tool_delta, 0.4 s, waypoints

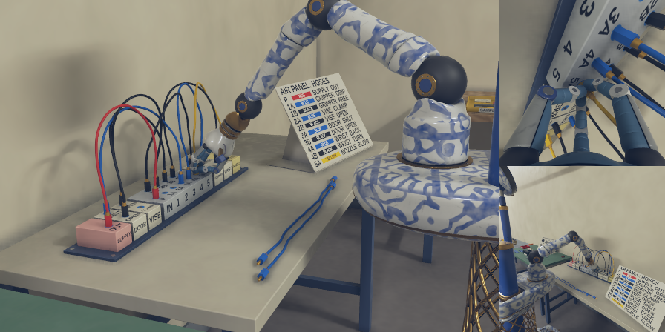R -158 460 1585, -59 77 24, -71 -64 30, 0, tips 0 0 138, 11 4 144, -11 5 144. Base. Camera 530, -1 27 96, 100 3 0

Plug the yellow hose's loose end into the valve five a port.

R501495502502500500515t500507495i473486478m527486479 B500500500
